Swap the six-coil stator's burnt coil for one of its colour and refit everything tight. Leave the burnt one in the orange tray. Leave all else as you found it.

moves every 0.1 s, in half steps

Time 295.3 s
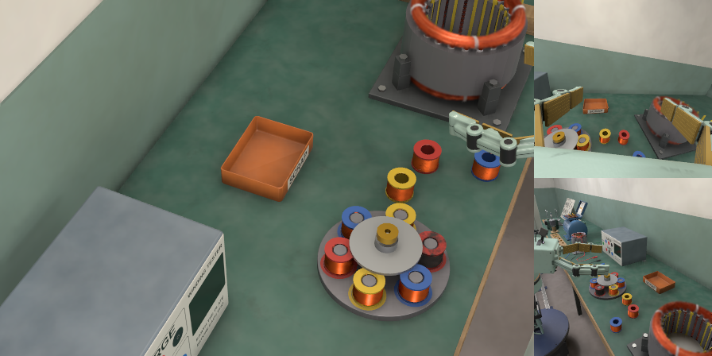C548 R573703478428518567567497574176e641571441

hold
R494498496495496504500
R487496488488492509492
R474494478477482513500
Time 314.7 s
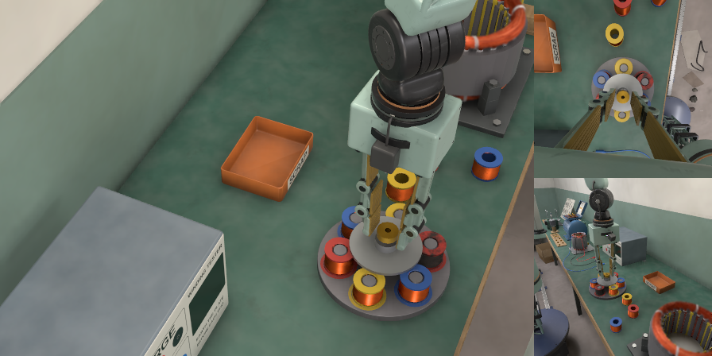C548 R540743449500600500581500442040e554546416

R500500500500584500500
R500500500500582500500
R500500500500582500500
R500500500500582500500
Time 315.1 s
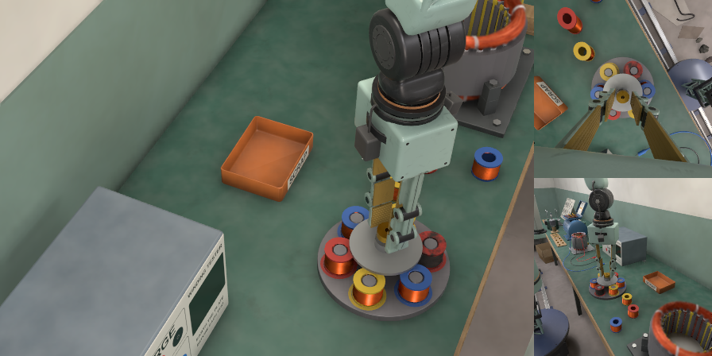C548 R540743449500600500532500405040e554546416

R500500500500582500500
R500500500500584500500
R500500500500584500500
R500502500500582500500
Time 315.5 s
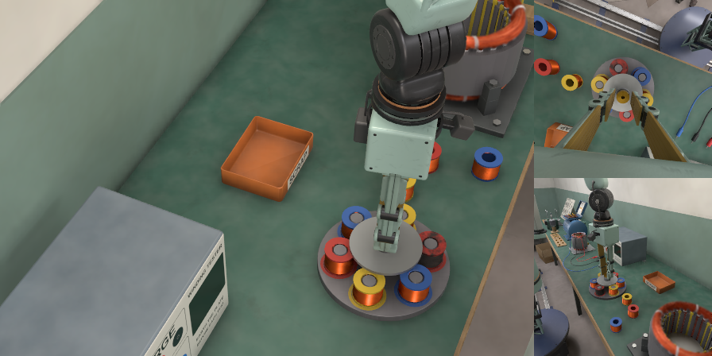C548 R540743449500600500478500403040e554546417

R500500500500582500500
R500500500500582500500
R500500500500582500500
R500500500500582500500
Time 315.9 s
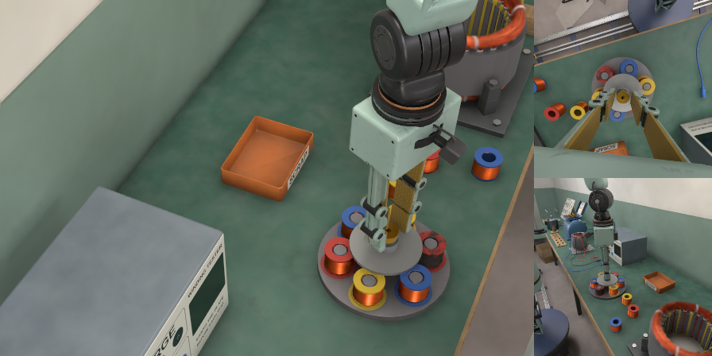C548 R540744449500600500425500434040e554546417

R500500500500582500500
R500500500500582500500
R500500500500580500500
R500500500500580500500
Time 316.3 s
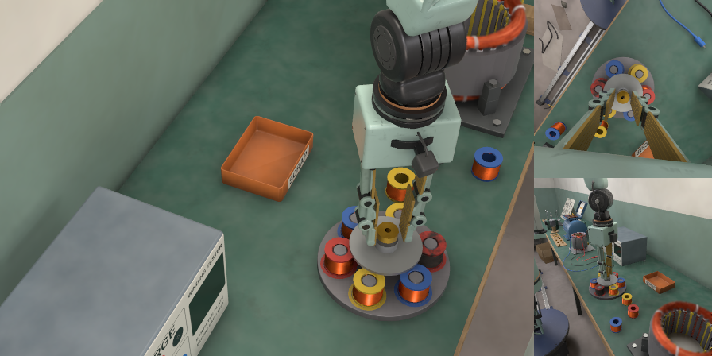C548 R540744449500600500400500496040e554546417

R500500500500580500500
R500502500500580500500
R500500500500580500500
R500500500500580500500
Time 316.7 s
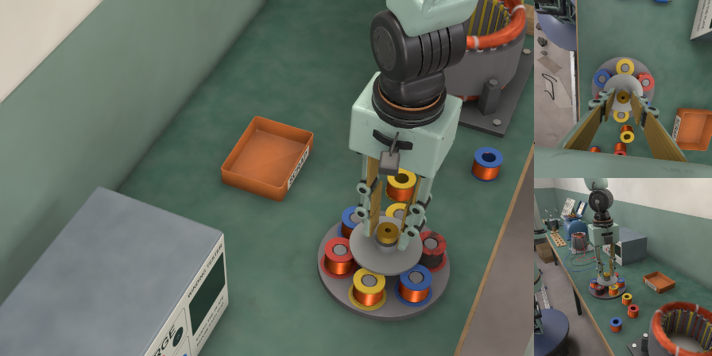C548 R540744449500600500416500554040e554547417

R500500500500580500500
R500500500500578500500
R500500500500580500500
R500500500500580500500
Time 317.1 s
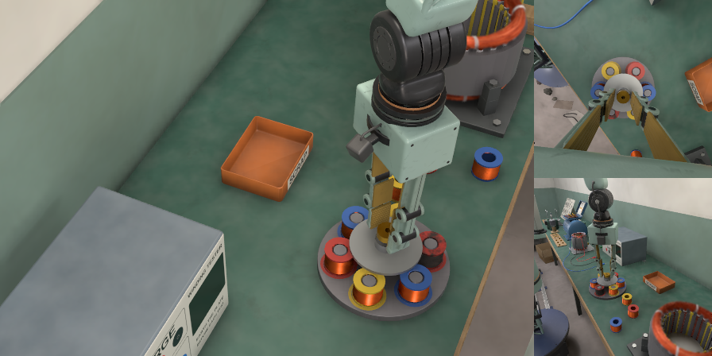C548 R540744449500600500461500592040e554547417

R500502500500580500500
R500500500500578500500
R500500500500578500500
R500500500500580500500
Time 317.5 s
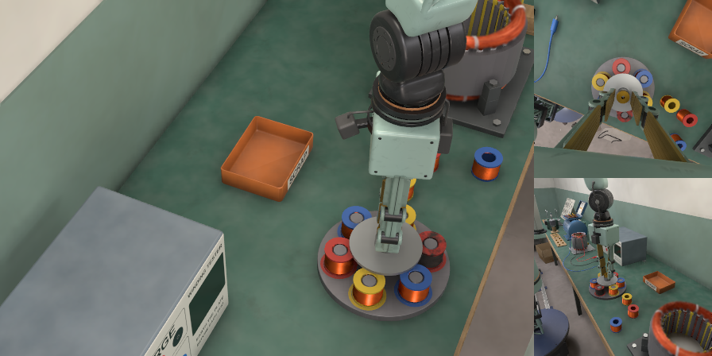C548 R540744449500600500519500598040e554547417

R500500500500580500500
R499500498500580500500
R499500498500582500500
R500500500500578500480
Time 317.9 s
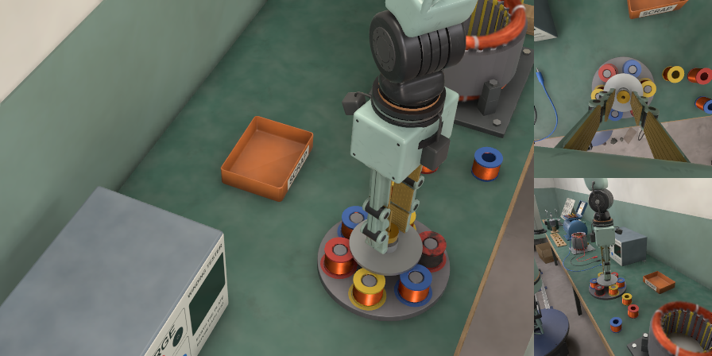C548 R540744449500600500572500569040e554547417

R500500500500552500500
hold
R500500500500502500500
hold
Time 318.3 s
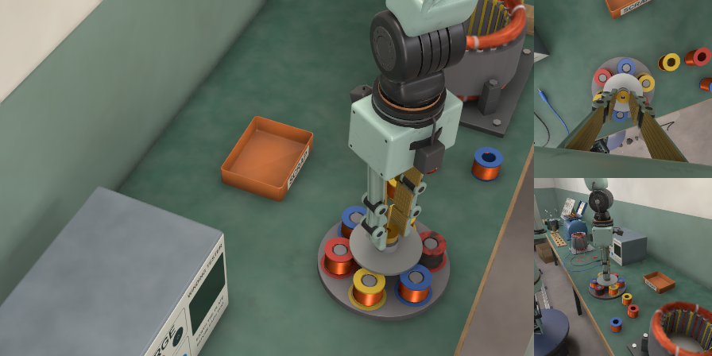C548 R540744449500600500582500557030e554547417

hold
R500500500500496500500
R500500500500468500500
R500500500500436500500
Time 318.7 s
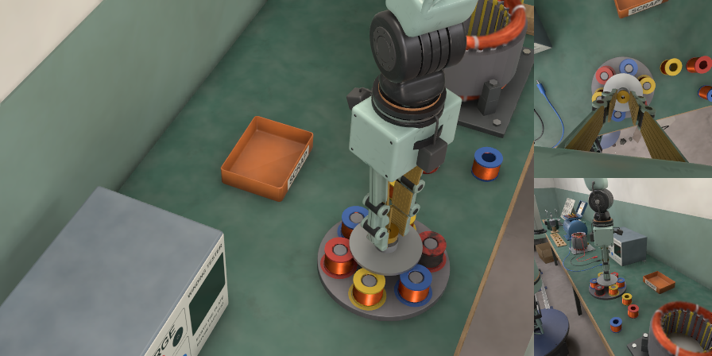C548 R540744449500600500572500570030e554547417

R500500500500420500500
R500500500500420500500
R500500500500420500500
R500500500500420500500
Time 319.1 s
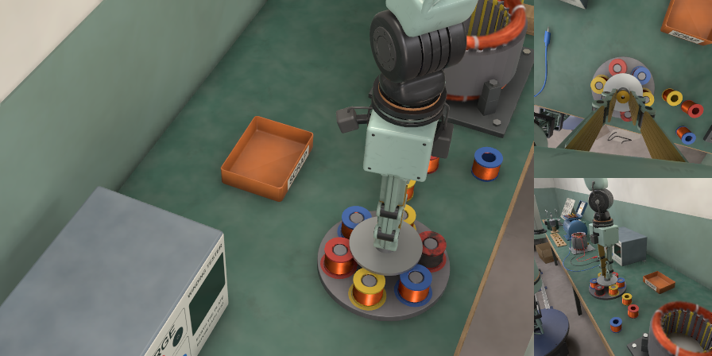C548 R540744449500600500519500598030e554547417

R499500498500420500500
R499500498500420500500
R499500498500420500500
R499498498500420500500
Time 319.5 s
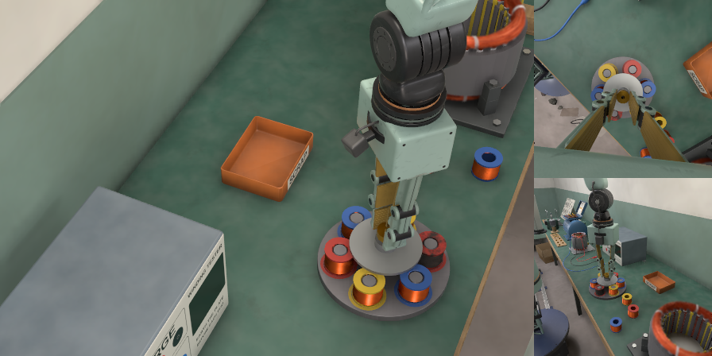C548 R540744449500600500460500592030e554547417

R499498498500420500500
R499498498500420500500
R499498498500420500500
R499498498500420500500
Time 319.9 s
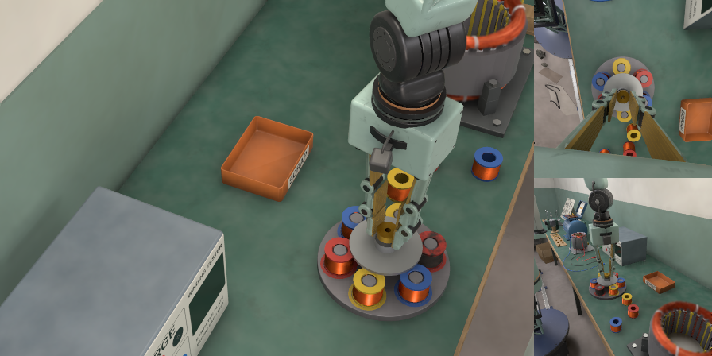C548 R540744449500600500420500559030e554547417

R499498498500420500500
R499498498500420500500
R499498498500420500500
R499498498498420501500
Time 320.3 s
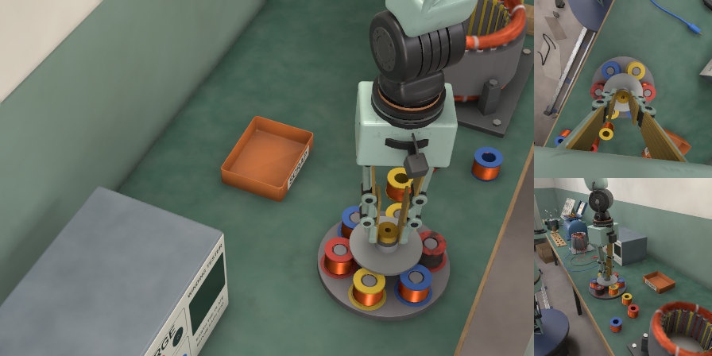C548 R540744449500600500400500503030e554546417

R501498497498420501500
R501498497500420500500
R501498497500418500500
R501498497500418500500
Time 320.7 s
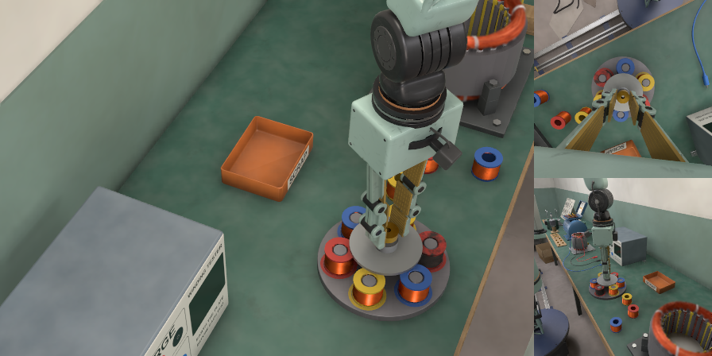C548 R540744449500600500421500439030e554546417

R501498497500418500500
R501498497500416500500
R501498497499416498500
R501498497499416498500
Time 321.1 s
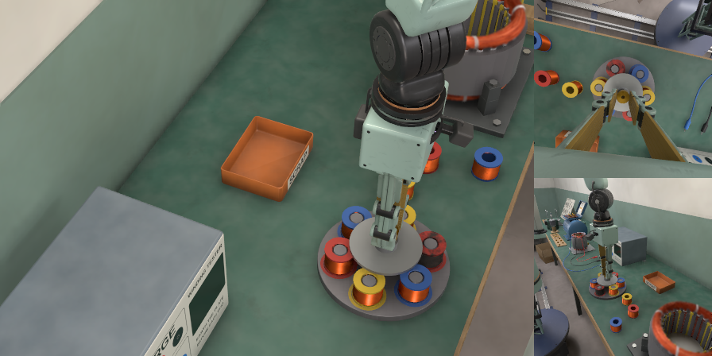C548 R540744449500600500471500404030e554546417

R501496497500418500500
R502496499500418500500
R502496499499418498500
R502496499499416498500
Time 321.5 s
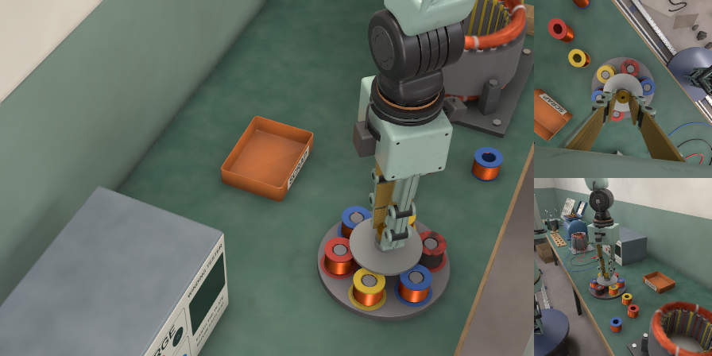C548 R540744449500600500532500405030e554546417

R502496499500416500500
R502496499500418500500
R502496499500418500500
R502496499500418500500
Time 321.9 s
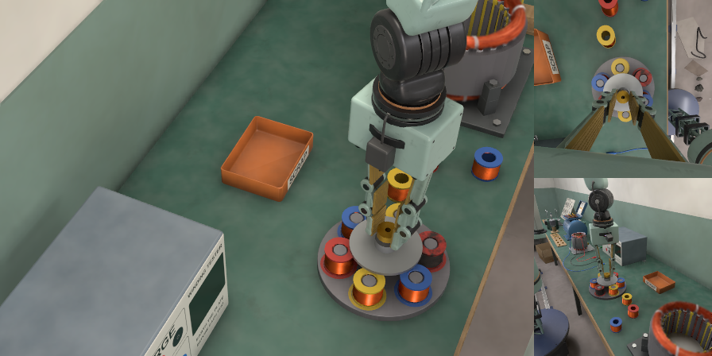C548 R540744449500600500582500443030e554546417

R500496500500418500500
R500496500502418499500
R500496500500418500500
R500496500500418500500
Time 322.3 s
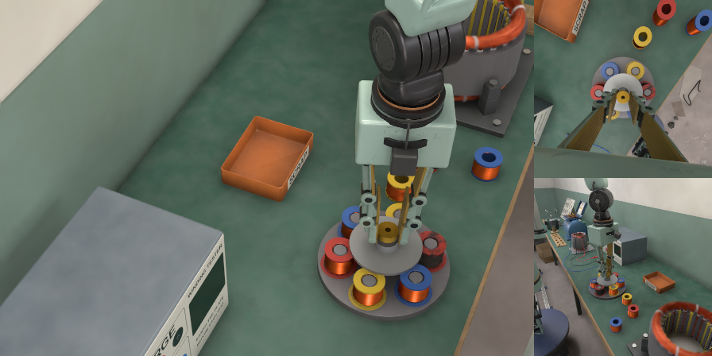C548 R540743449500600500600500501030e554546416

R500496500500436500500
R500496500500470500500
hold
R500496500500500500500
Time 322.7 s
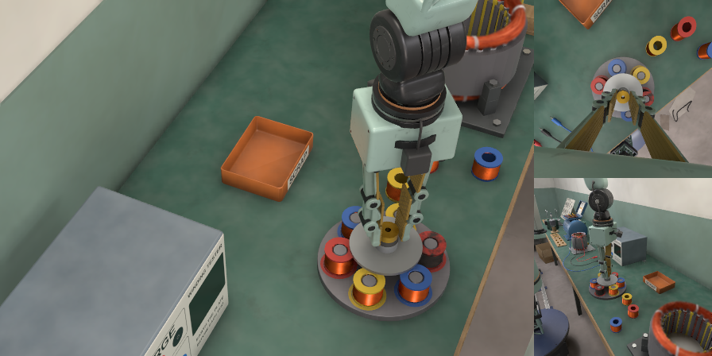C548 R540743449500600500597500522030e554546416

hold
hold
R500496500500502500511
hold
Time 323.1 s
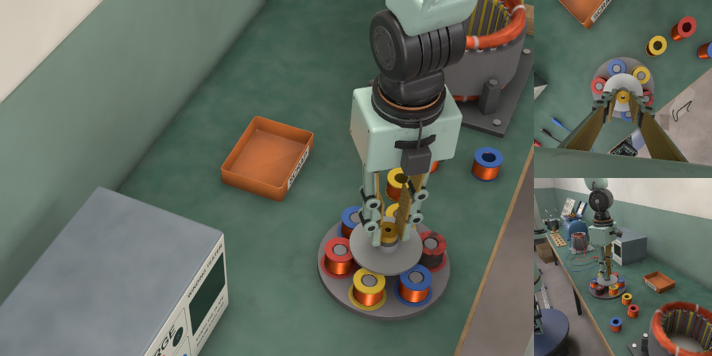C548 R540743449500600500597500522030e554546416

hold
hold
hold
hold
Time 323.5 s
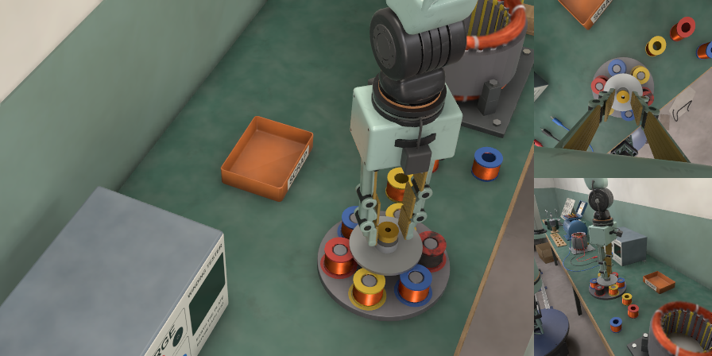C548 R540743449500600500598500522041e554546416

R500500500500518500500
R500500500500552500500
R500500500500576500500
R500500500500582500500
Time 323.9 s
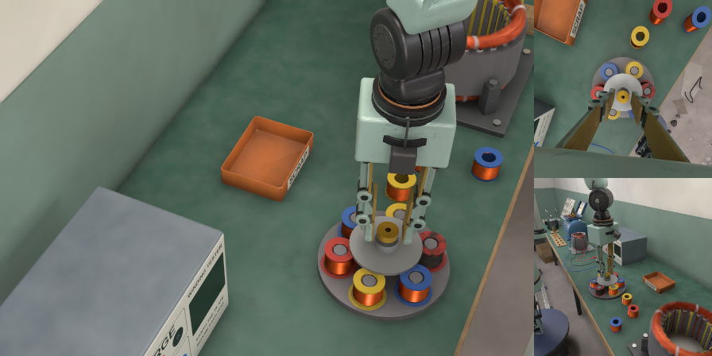C548 R540743449500600500598500482041e554546416

R500500500500582500500
R500502500500582500500
R500502500500582500500
R500500500500584500500
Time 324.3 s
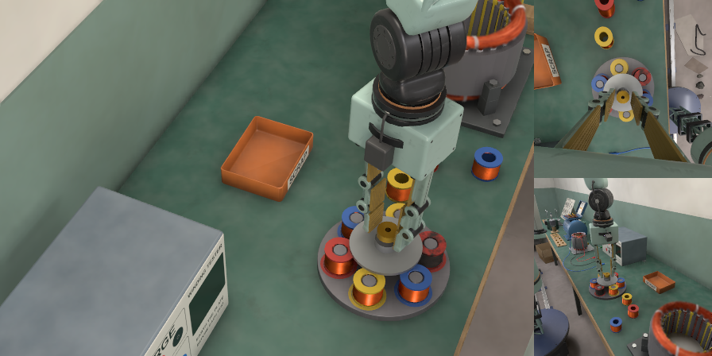C548 R540743449500600500569500428041e554546416

R500498500500584500500
R500500500500582500500
R500502500500582500500
R500500500500582500500
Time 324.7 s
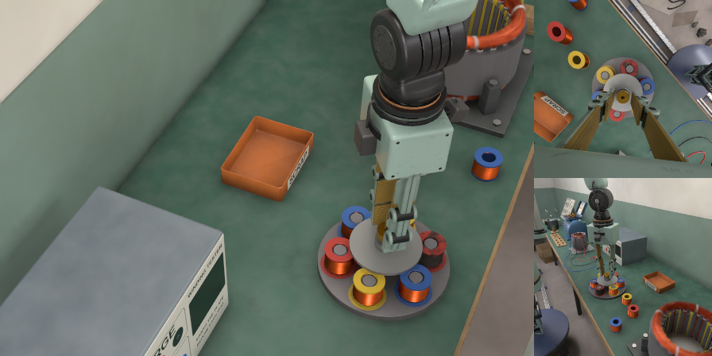C548 R540743449500600500514500401041e554546416

R500500500500584500500
R500500500500584500500
R500500500500582500500
R500500500500582500500
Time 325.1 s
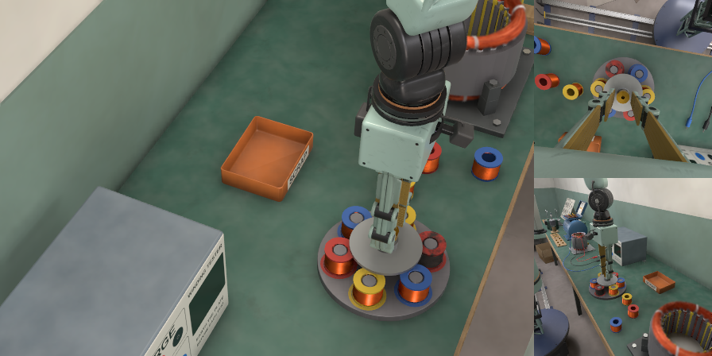C548 R540743449500600500453500412041e554546416

R500500500500582500500
R500500500500582500500
R499500498500582500500
R500500500500582500500
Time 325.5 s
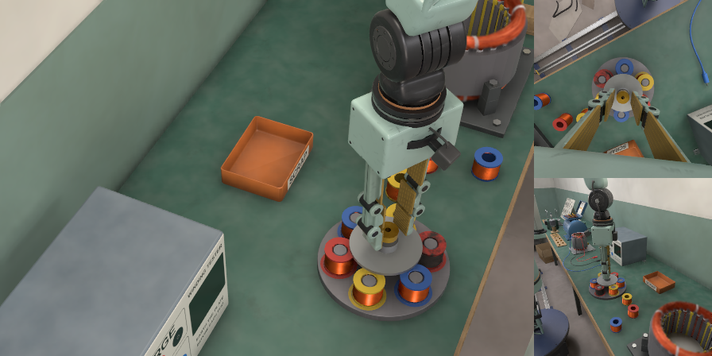C548 R540743449500600500410500456041e554546416

R500502500500582500500
R500500500500580500500
R500500500500580500500
R500500500500580500500
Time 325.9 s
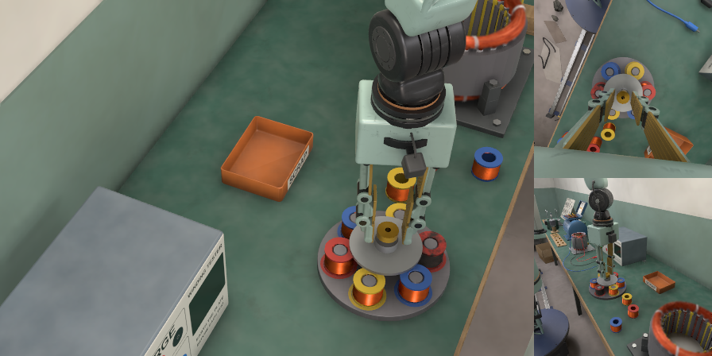C548 R540743449500600500400500507041e554546416

R500500500500580500500
R500500500500578500500
R500500500501578502500
R500502500501580502500
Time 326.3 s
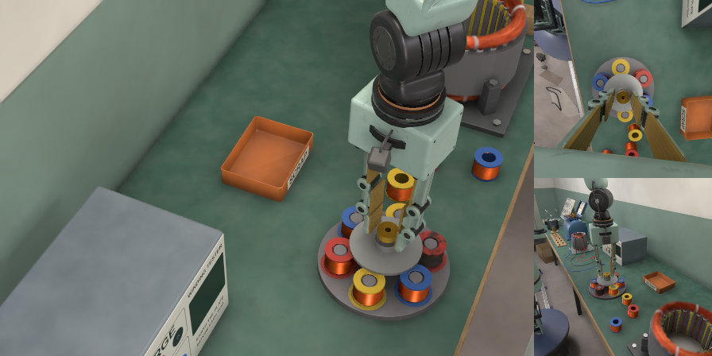C548 R540743449500600500426500568041e554546416

R500500500500580500500
R500500500500580500500
R500500500500580500500
R500500500500580500500
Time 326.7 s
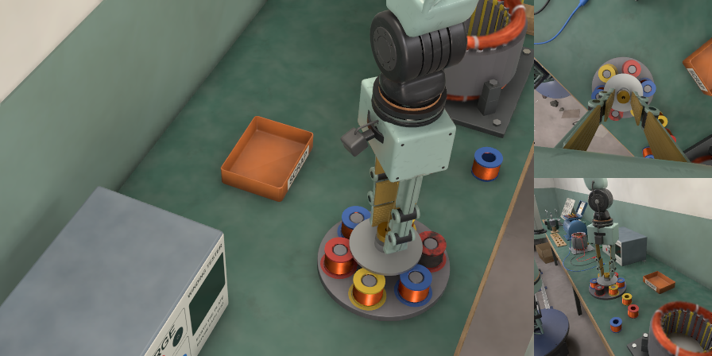C548 R540743449500600500478500598041e554546416

R498500501500580500500
R500500500500580500500
R500500500500580500500
R500500500500580500500
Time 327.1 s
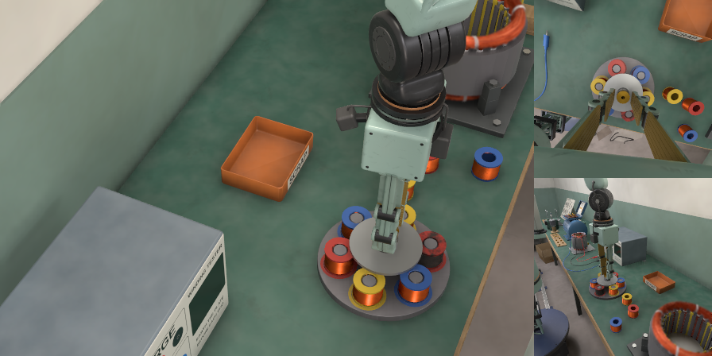C548 R540743449500600500537500593041e554546416

R500500500500580500500
R500500500500580500500
R500500500500574500479
R500500500500546500500
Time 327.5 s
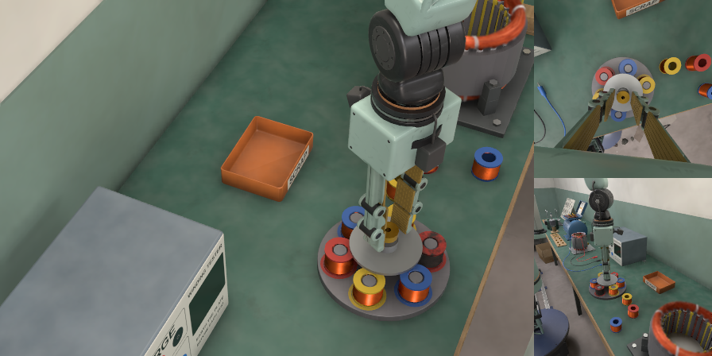C548 R540743449500600500581500559040e554546416

hold
hold
hold
hold
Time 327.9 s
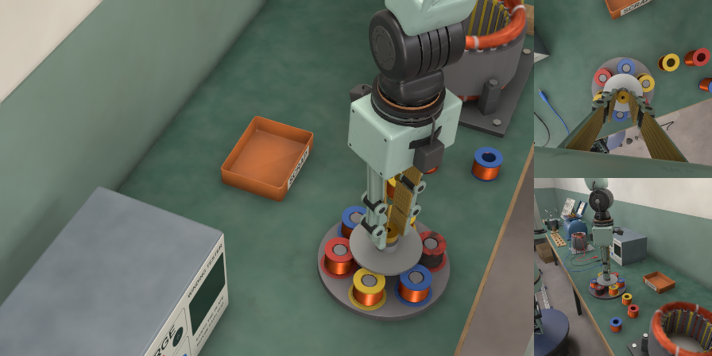C548 R540743449500600500582500557030e554546416

R500500500500492500500
R500500500500462500500
R500500500500432500500
R500500500500418500500
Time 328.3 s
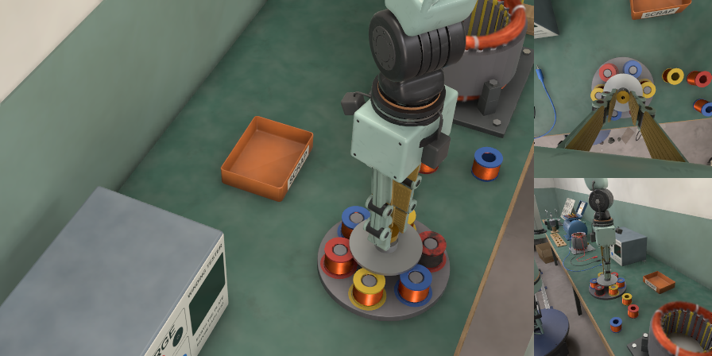C548 R540743449500600500558500582030e554546416

R500500500500418500500
R500500500500420500500
R500500500500420500500
R500500500500420500500
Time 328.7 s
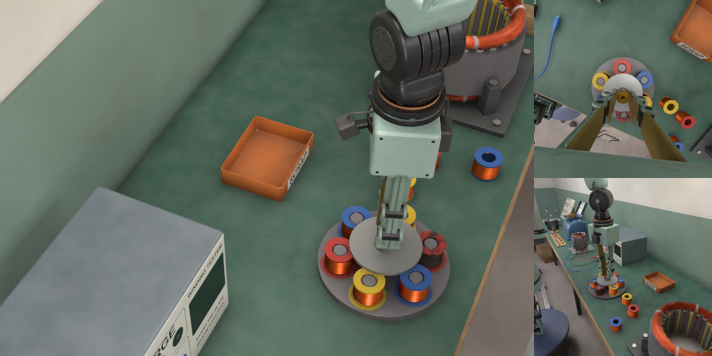C548 R540743449500600500501500600030e554546416

R500500500500420500500
R500500500500422500500
R499500498500422500500
R499500498500420500500
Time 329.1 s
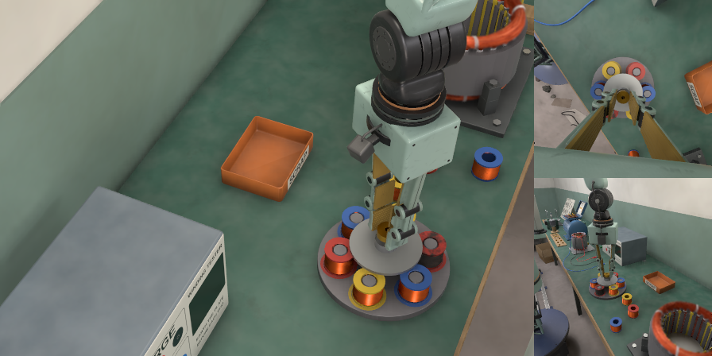C548 R540743449500600500445500583030e554546416

R500500500500420500500
R500500500500420500500
R500498500500420500500
R499498498500420500500
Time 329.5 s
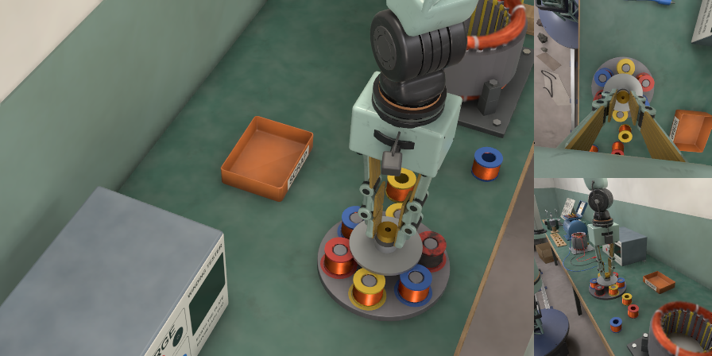C548 R540743449500600500407500537030e554546416

R499498498500420500500
R499498498500420500500
R500498500498420501500
R499498498500420500500
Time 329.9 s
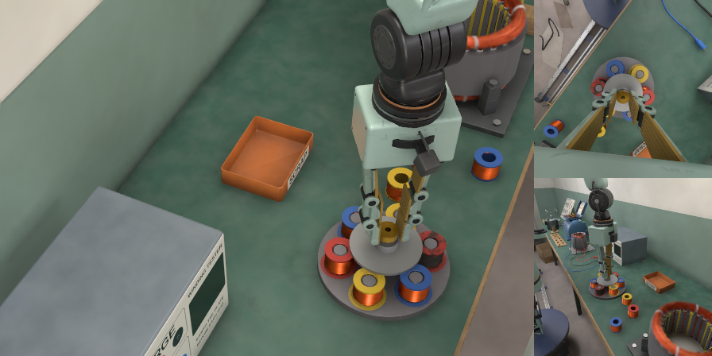C548 R540743449500600500402500478030e554546416

R499498498500420500500
R499498498500418500500
R500498500500416500500
R499498498500416500500
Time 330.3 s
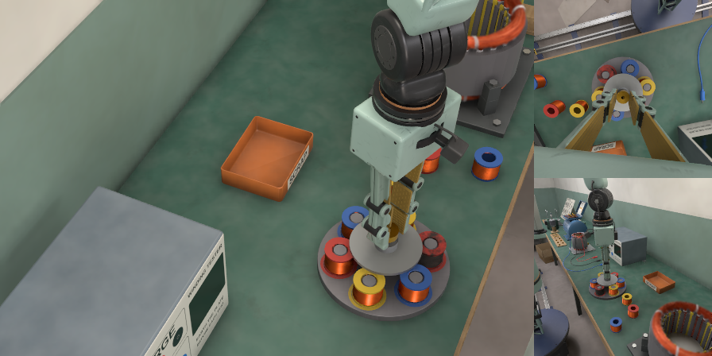C548 R540743449500600500434500425030e554546416

R500498500500418500500
R499498498499418498500
R500498500499418498500
R499498498500418500500
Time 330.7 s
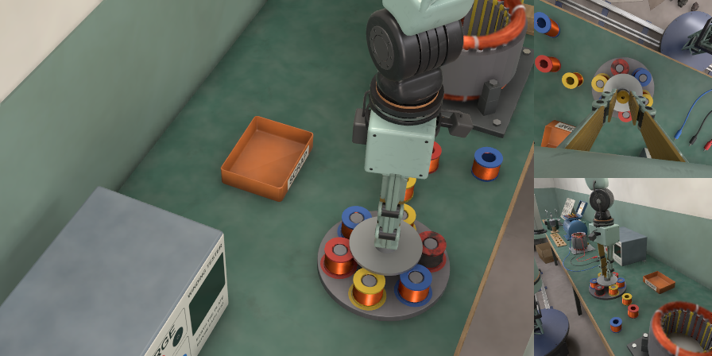C548 R540743449501600500489500401030e554546416

R501498497499416503500
R502498499500416500500
R502496499501418497500
R500496500500418500500
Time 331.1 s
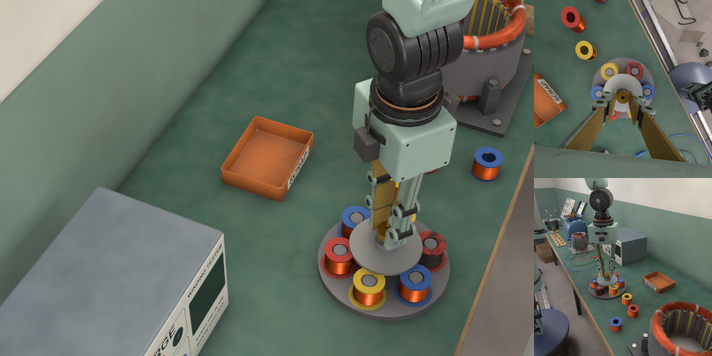C548 R540743449501600501549500413030e554546416

R499496498499416503500
R500496500500416500500
R502496499503416497500
R500496500500416500500
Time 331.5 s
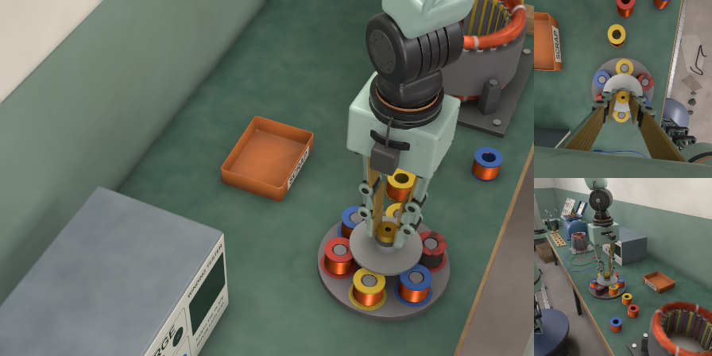C548 R540743449501600501591500459030e554546416

R499496498496416501500
R500496500500418500500
R502496499502420499500
R500496500500442500500
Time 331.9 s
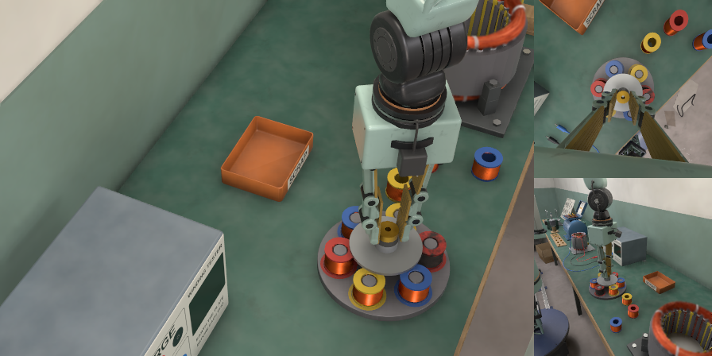C548 R540743449500600501599500517030e554546416

R500496500497474499500
hold
hold
R500496500500502500510
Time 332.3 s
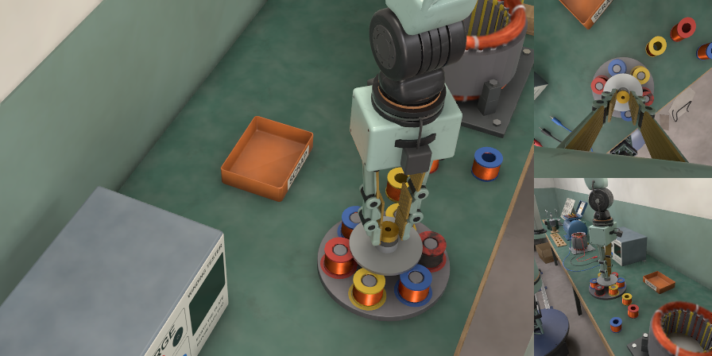C548 R540743449500600500597500523030e554546416

hold
hold
hold
R500502500500510500500
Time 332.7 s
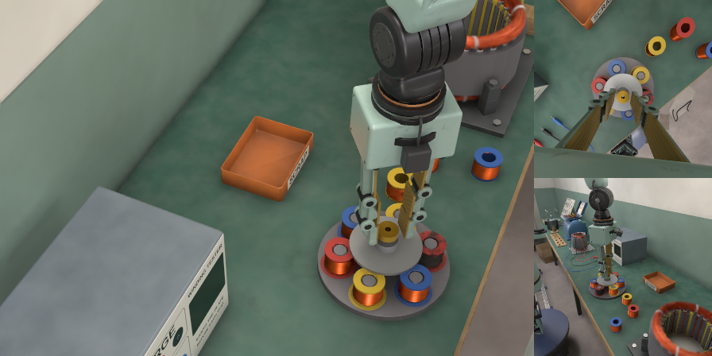C548 R540743449500600500598500521040e555546416

R499502498500540500500
R500502500500570500500
R500500500500582500500
R500500500500582500500
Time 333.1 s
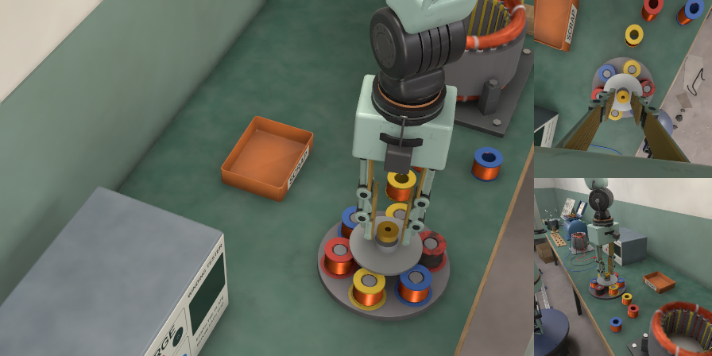C548 R540743449500600500596500471040e554546416

R500500500500582500500
R500502500500582500500
R500502500500582500500
R500500500500582500500
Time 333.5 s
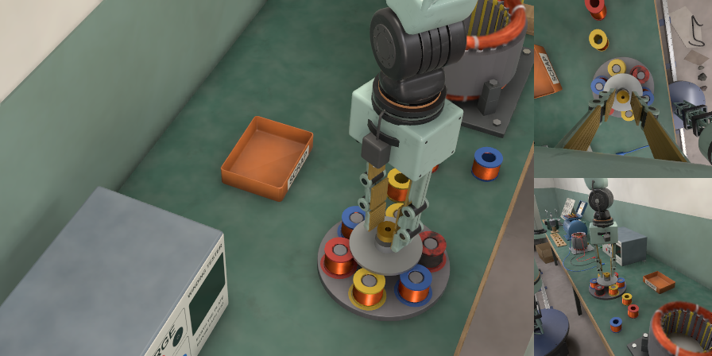C548 R540743449500600500561500421040e554546416

R500500500500582500500
R500500500500582500500
R500502500500582500500
R502500499500582500500
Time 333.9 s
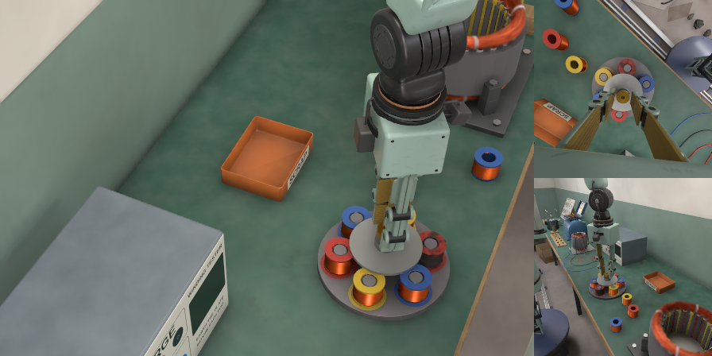C548 R540743449500600500504500400040e554546416

R500500500500582500500
R500500500500582500500
R500502500500572500480
R500502500500540500500
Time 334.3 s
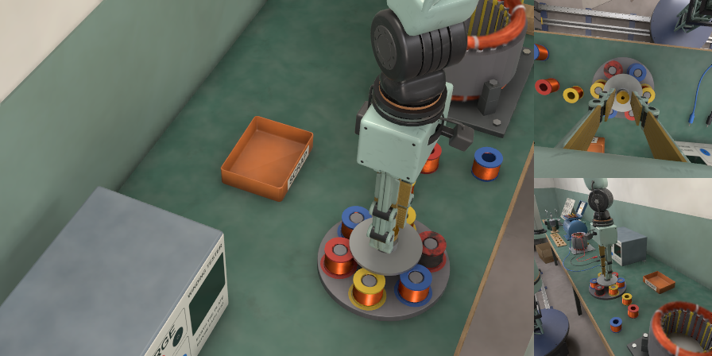C548 R540743449500600500451500413040e554546416

R500500500500512500500
hold
hold
hold
hold
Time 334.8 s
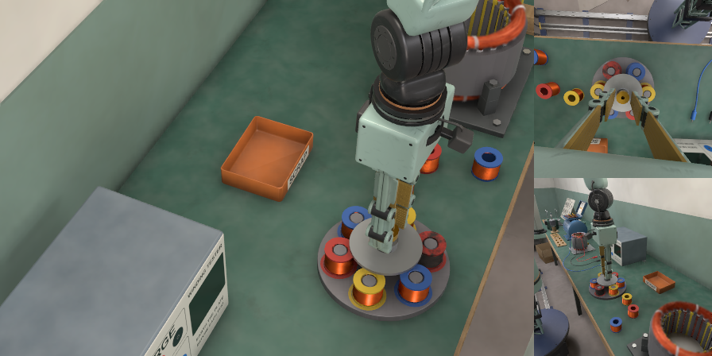C548 R540743449500600500450500414039e554546416

hold
hold
hold
R500500500500490500500
